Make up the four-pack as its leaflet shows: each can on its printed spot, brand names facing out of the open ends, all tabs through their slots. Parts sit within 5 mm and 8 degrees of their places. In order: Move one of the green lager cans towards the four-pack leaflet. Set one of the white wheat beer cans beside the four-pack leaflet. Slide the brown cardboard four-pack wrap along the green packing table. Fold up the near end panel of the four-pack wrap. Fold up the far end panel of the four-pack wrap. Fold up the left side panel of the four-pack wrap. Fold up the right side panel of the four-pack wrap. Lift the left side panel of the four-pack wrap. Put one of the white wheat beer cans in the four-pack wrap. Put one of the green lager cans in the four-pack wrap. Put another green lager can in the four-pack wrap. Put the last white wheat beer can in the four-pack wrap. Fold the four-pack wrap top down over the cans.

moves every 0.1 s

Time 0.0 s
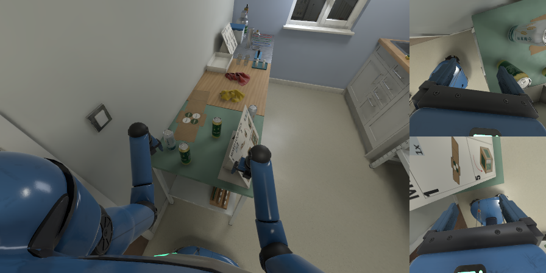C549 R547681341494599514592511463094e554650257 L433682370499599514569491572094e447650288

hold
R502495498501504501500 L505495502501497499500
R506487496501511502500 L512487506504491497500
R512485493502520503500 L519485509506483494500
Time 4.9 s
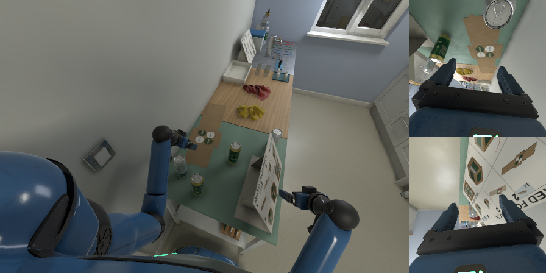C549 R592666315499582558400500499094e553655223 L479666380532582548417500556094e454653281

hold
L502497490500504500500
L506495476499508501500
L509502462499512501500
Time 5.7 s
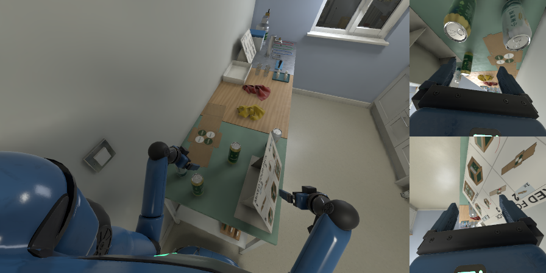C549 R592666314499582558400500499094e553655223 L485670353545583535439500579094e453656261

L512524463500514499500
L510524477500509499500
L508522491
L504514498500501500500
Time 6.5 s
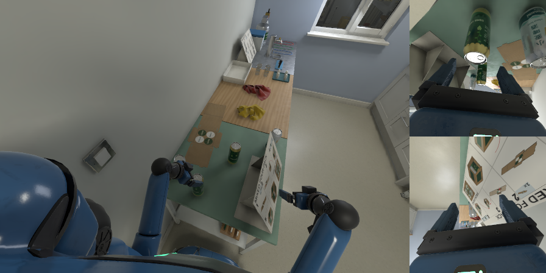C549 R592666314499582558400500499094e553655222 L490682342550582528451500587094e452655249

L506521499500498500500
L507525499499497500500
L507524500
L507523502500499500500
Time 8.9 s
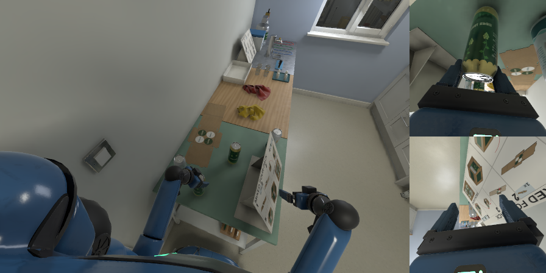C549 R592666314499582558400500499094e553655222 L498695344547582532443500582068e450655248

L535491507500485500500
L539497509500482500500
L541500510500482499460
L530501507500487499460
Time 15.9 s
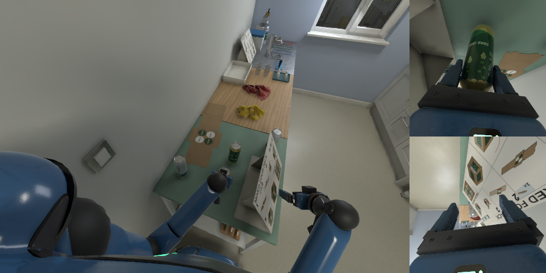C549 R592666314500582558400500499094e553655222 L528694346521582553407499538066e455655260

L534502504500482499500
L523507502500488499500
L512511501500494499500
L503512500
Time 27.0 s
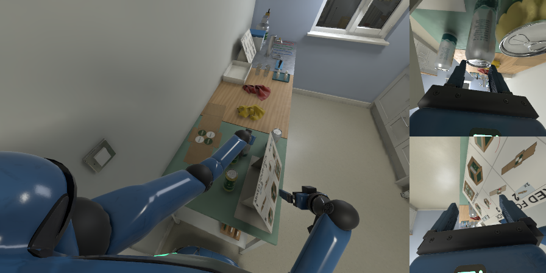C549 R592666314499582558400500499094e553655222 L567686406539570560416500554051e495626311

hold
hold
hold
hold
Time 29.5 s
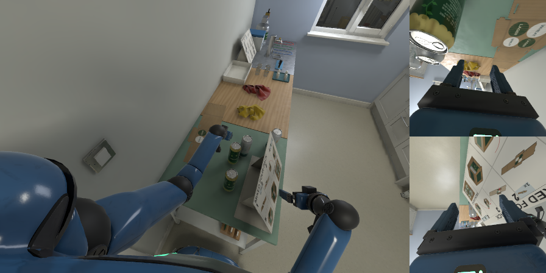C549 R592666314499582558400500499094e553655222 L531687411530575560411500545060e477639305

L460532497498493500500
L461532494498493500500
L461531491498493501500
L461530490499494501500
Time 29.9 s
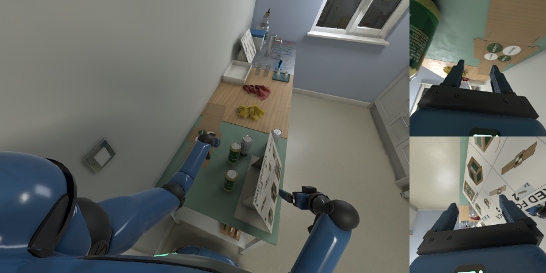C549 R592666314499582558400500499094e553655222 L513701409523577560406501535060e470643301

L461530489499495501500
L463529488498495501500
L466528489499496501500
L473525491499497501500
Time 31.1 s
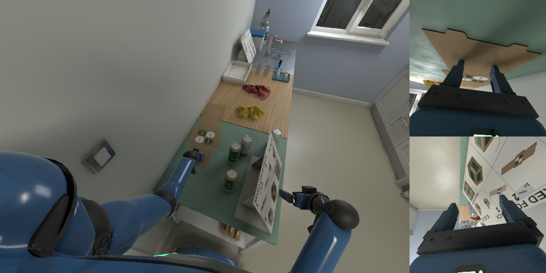C549 R592666314499582558400500499094e553655222 L490727402516579560403500526060e463647296

L491503476
L487502467498502501500
L485503462497503501500
L485503461497503501500
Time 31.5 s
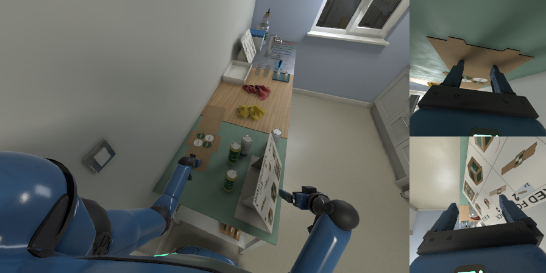C549 R592666314499582558400500499094e552655223 L486727391517580558404500528060e458652282

L485503461497502501500
L486503461497502501500
L486502461497503501500
L485502460496503502500
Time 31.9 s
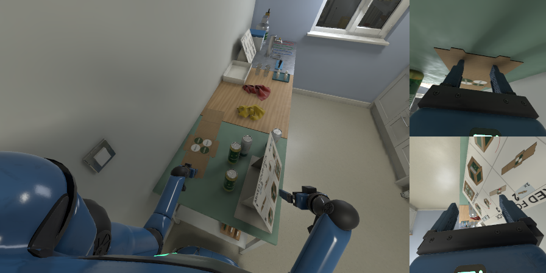C549 R592666314499582558400500499094e553655222 L479727372518582554405500532060e454655265

L485502460496503502500
L485502461497503501500
L486502463497502501500
L488502468497502502500
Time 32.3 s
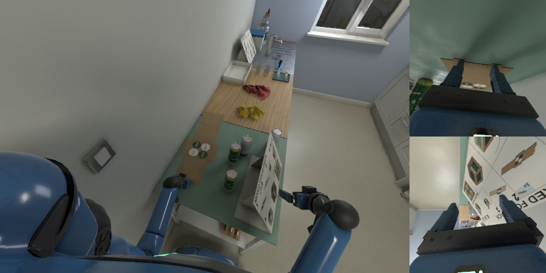C549 R592666314499582558400500499094e553655223 L474727358519584551406500535060e452655250

L491500475
L495491488499501500500
L499483497
L500481500
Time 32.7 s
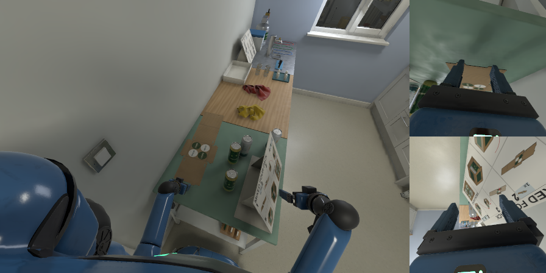C549 R592666314499582558400500499094e553655223 L471723349519586548407500537060e451654244

L500483500
L500489500
hold
hold
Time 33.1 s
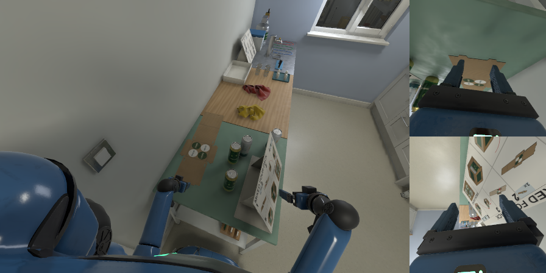C549 R592666314499582558400500499094e553655223 L471719349519586548407500537060e451654243

hold
L504494512501499500500
L508489525501498500500
L512493538502498499500
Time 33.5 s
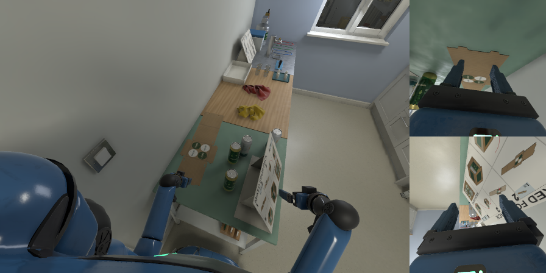C549 R592666314499582558400500499094e553655223 L472716355518585549407500536060e451655248

L516499548503497499500
L517501552503497499500
L517501552503497499500
L516501551504497499500
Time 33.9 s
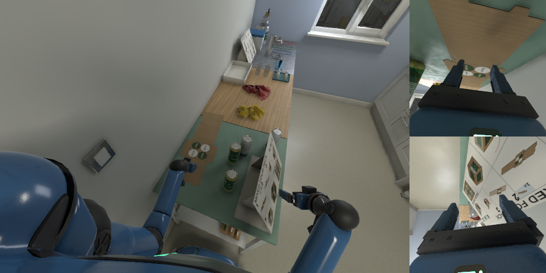C549 R592666314499582558400500499094e553655222 L481717379517582554405500531060e454655267

L517501550504497499500
L517502550503497499500
L516503550503497499500
L514505543503497499500
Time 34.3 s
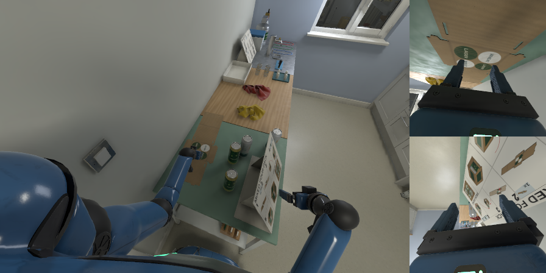C549 R592666314499582558400500499094e553655222 L488718402516579559404500527060e460649290

L511509535503498499500
L507513524502498499500
L504514513
L501513505
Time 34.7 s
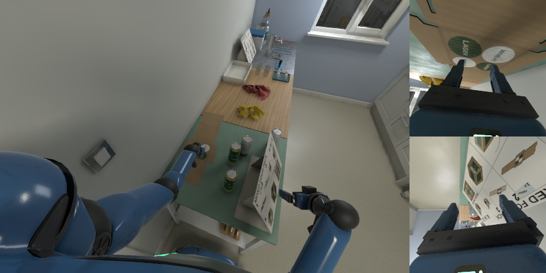C549 R592666314499582558400500499094e553655222 L491724411515578561403500524060e465641306

L500510501
L500509499
L499508497
L496505486
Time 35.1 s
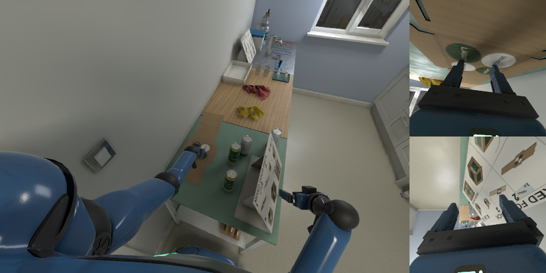C549 R592666314499582558400500499094e553655223 L491727411516577562403500524060e466638310

L493505471498501501500
L490505460497501501500
L489505455496501501500
L489505452496502501500
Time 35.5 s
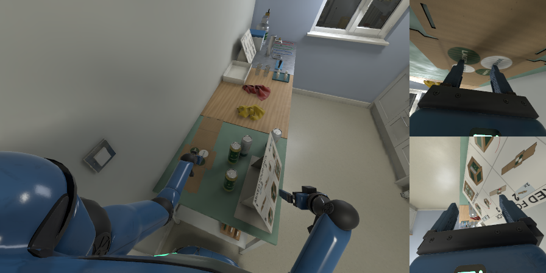C549 R592666314499582558400500499094e553655223 L488727397516579560403500525060e461649291

L489505452496502501500
L489505454496501501500
L489505454497501501500
L488505453496502501500
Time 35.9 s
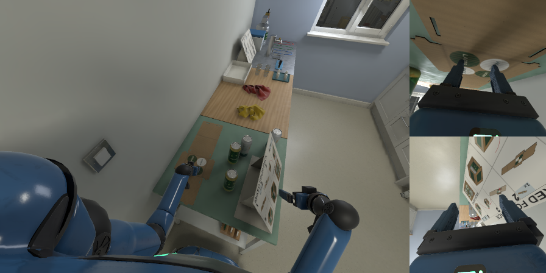C549 R592666314499582558400500499094e552655223 L483727376516581556404500528060e456655271

L488505452496502501500
L489505453496501501500
L489505453496501502500
L488505452496501502500
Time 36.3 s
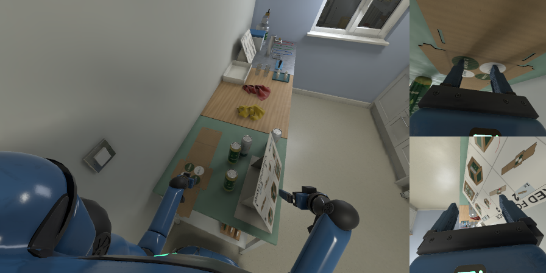C549 R592666314499582558400500499094e553655223 L479727359516584552404500529060e451655254

L488505452496502501500
L489505453495502502500
L489505454496501502500
L490505460496501501500
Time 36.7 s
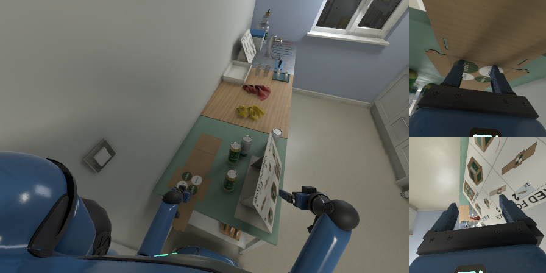C549 R592666314499582558400500499094e552655223 L474727338516586548405500531060e447653237

L492503469
L495496481497501501500
L498487493
L500481500
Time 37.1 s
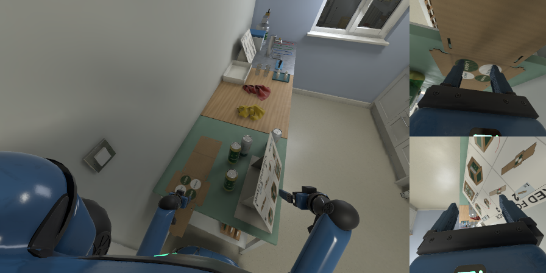C549 R592666314499582558400500499094e553655222 L472723331516588546405500532060e446651230

L500482499
L500489499
L500496500
hold
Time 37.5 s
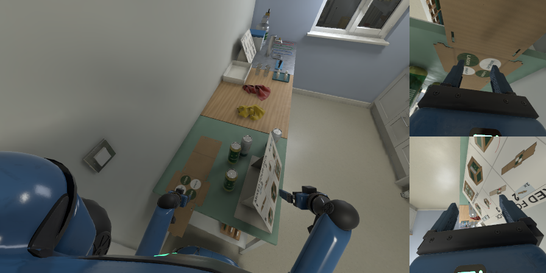C549 R592666314499582558400500499094e553655223 L472719331516588545405500532060e446650229

hold
hold
R501487502500502500460 L503491499501500500480
R503473506500506500460 L508481497
R506465513499513500460 L519479493503499499500
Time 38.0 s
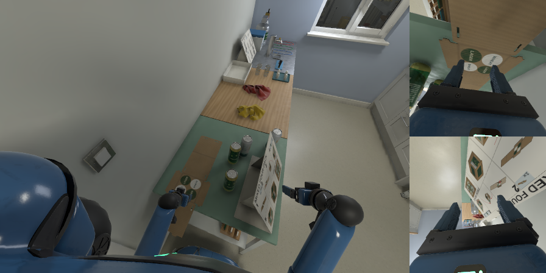C549 R593660316502582558400500503086e555656226 L474715330516587546405500532060e444650227

R509463520499518500460 L529481490505498499500
R508468519500517500460 L533483489505499498500
R506477514500513500460 L532485489505499498500
R503488508500507500460 L525489491504499498500
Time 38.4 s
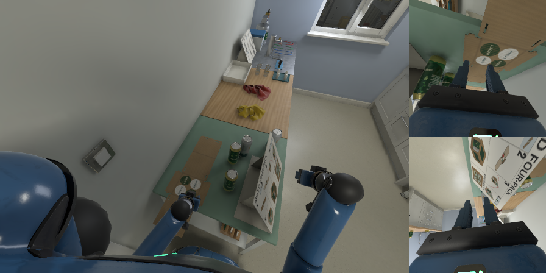C549 R597646323517582555404500529021e562654240 L489707325516583554405499530040e432649229

R501496502501502500472 L518492493503499498500
L510496496
hold
hold
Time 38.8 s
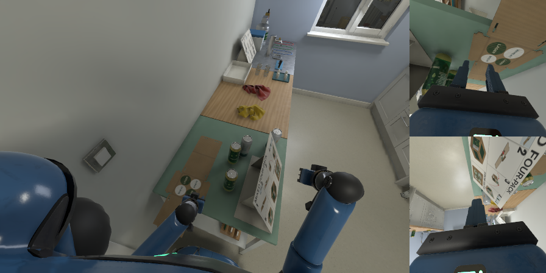C549 R597645324517582555404500529000e562654241 L492706324516582556404500529040e429649233

hold
hold
hold
B499501504
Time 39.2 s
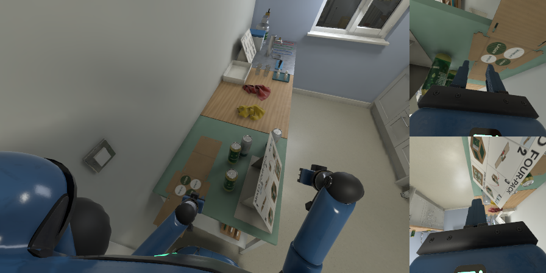C549 R597645323517582555404500529000e562654240 L492706324517582555404500529040e429649233

B496503514
B491506529
B486509543
B482511554
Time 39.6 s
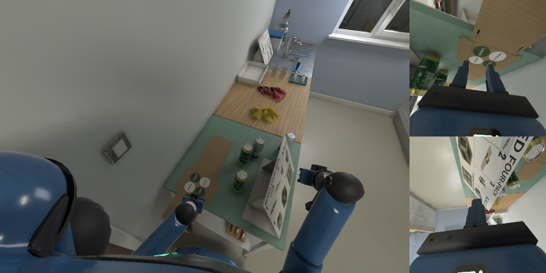C550 R596646323516582555404500529000e563654239 L492706324516582555404500529040e429649234

B479512562
B478513567
B478514569
B479513567
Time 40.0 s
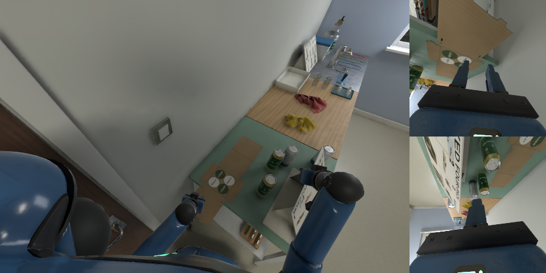C549 R597645324517582555404500529000e564654240 L493706324517582555404500529040e431649235

B481511561
B484510551
B488508539
B492505525
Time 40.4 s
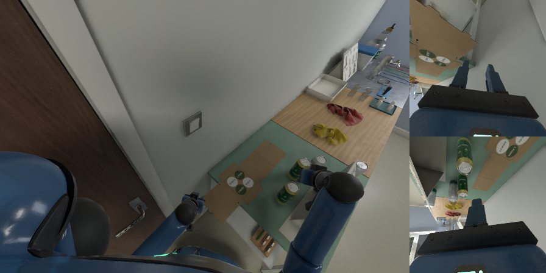C549 R597645324517582555404500529000e563654241 L493706324517582555404500529040e430649233

B496502511
hold
hold
hold
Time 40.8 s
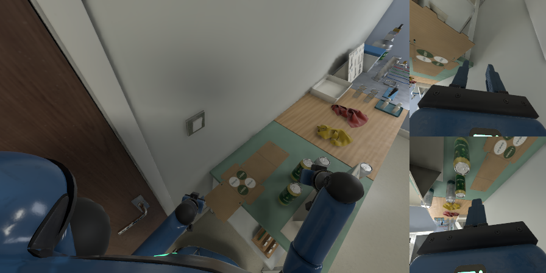C549 R596646323517582555404500529000e562654240 L492706324517582555404500529040e429649232

hold
hold
R497511500499503500500 L511502507499506501500
R496526501499506501500 L525504515497512502500
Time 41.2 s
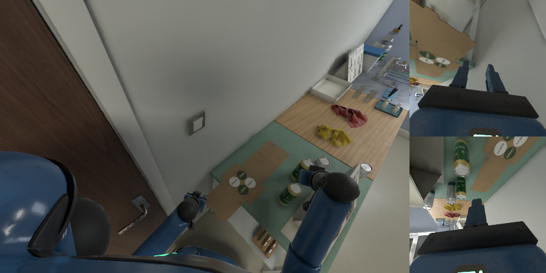C549 R596649324518582554405500532000e562655240 L496706327519582553406499535040e432650235

R495538502498508502500 L537506521496517502500
R494544502498510502500 L543508525496520502500
R493547502498511501500 L545508527497521502500
R492547502498512501500 L545507527498522501500
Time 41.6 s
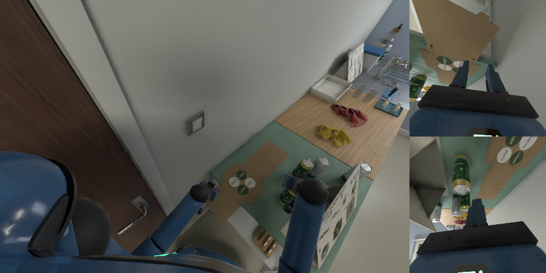C549 R593666324523584549410499545000e556655230 L512710336529585543419499558040e444655249

R491547502498512501500 L544507526498522499500
R491547501498511501500 L544507526499522499500
R492547501499511501500 L545507526500522498500
R493547502499511501500 L545507526501522497500
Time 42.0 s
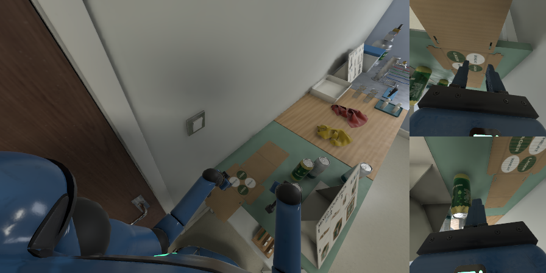C549 R589690326531586541421499562000e555656225 L535714349545585527447501585040e459655267

R493547502499511500500 L542508525502521497500
R493546502499511500500 L538510523502519497500
R493545501500509500500 L530514518501515497500
R494542501500507500500 L520516512501510498500
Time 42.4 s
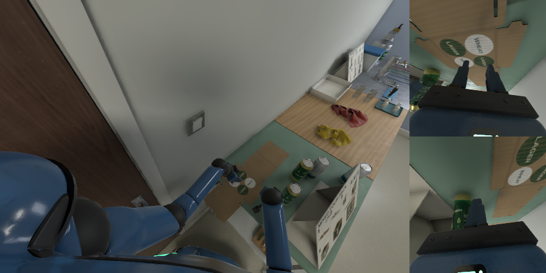C549 R586711326537586534432500573000e556655226 L550719358554583516470501596040e472649285

R496534500500505500500 L511516506501506498500
R498523500 L505514502
R499512499 L501512500
L500510499
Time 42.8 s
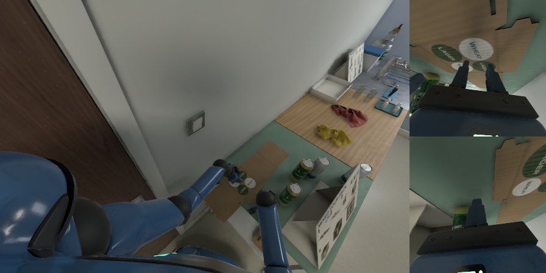C549 R586720326538586533434500575000e556655229 L553725359556582515474500597040e477646291

L500508499
L501507499
R500500500 L505505494
R500500500500501500500 L509503488
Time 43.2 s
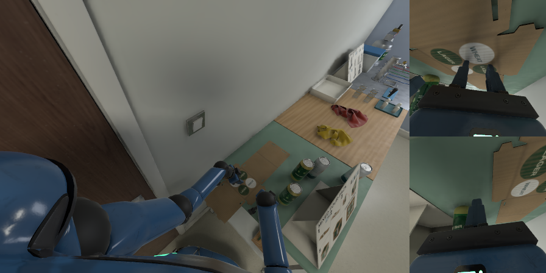C549 R586720326538586533434500575000e556656229 L555727358556582515474500596040e478645292

L511504485
L511503486
L507503490
hold
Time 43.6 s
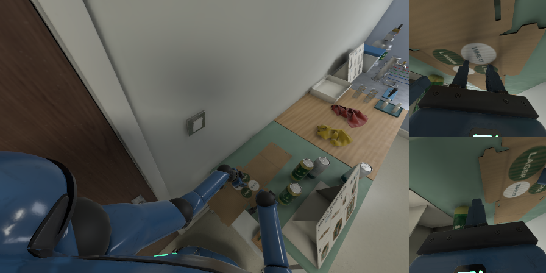C549 R586720327538586533435500576000e556656229 L558727354556582515474500596040e478646289

hold
hold
hold
R502509502500499500500
R504517504500498501500
